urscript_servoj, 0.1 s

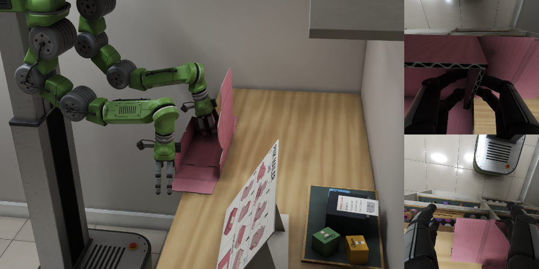R joints 10 -34 83 50 49 -130 -63, 423 -248 893, -6 5 -100, -17 98 6, 126, tips 18 -74 147, 18 74 147, -18 74 146, -18 -74 147. L joints -13 -16 51 70 31 -108 -44, 525 108 877, 29 -1 -96, 3 100 0, 0, tips 18 0 140, 18 -13 140, -18 -4 140, -18 10 143. Torso joints 764. Base. Camera 863 -1796 1931, -17 86 -48, 98 18 -3
servoj([0.1753, -0.5899, 1.4564, 0.8696, 0.8580, -2.2677, -1.0938]) # right
rq_move(0) # right
set_thumb([0.018, -0.074, 0.147]) # right
set_index([0.018, 0.074, 0.147]) # right
set_middle([-0.018, 0.074, 0.146]) # right
set_ring([-0.018, -0.074, 0.147]) # right
servoj([-0.2290, -0.2744, 0.8905, 1.2223, 0.5487, -1.8885, -0.7726]) # left
rq_move(255) # left
set_thumb([0.018, 0.000, 0.140]) # left
set_index([0.018, -0.013, 0.140]) # left
set_middle([-0.018, -0.004, 0.140]) # left
set_ring([-0.018, 0.010, 0.143]) # left
set_torso([0.764])
set_base([0.000, 0.000, 0.0000])

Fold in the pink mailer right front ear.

servoj([0.1342, -0.4791, 1.4192, 0.7929, 0.8394, -2.2151, -1.0064]) # right
set_index([0.018, 0.073, 0.147]) # right
set_middle([-0.018, 0.074, 0.147]) # right
servoj([-0.2361, -0.2782, 0.8626, 1.2242, 0.5211, -1.8389, -0.7828]) # left
set_thumb([0.018, -0.006, 0.138]) # left
set_index([0.018, -0.009, 0.141]) # left
set_middle([-0.018, 0.006, 0.135]) # left
set_ring([-0.018, -0.003, 0.137]) # left
set_base([0.000, 0.000, -0.0002])
